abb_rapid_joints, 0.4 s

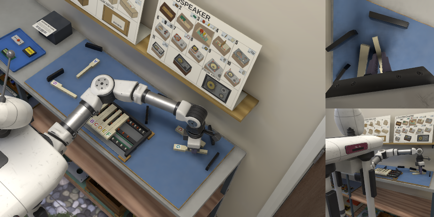R joints -9 105 88 84 77 88 -17, 723 -342 31, 6 -9 -99, -85 -52 0, 12. Torso joints 447. Base. Camera -78 -715 1480, 48 33 -81, 65 -76 7
MoveAbsJ [-8.7,104.8,87.8,83.8,77.4,87.9,-17.4], vmax, fine, tool0;
g_MoveTo 12.1;
Set_torso [447.5];
Set_base [0.0,0.0,0.0];

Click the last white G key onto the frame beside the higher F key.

MoveAbsJ [-9.4,105.4,87.3,84.6,76.9,88.4,-18.6], vmax, fine, tool0;
g_MoveTo 0.3;
Set_base [0.0,-0.2,0.0];
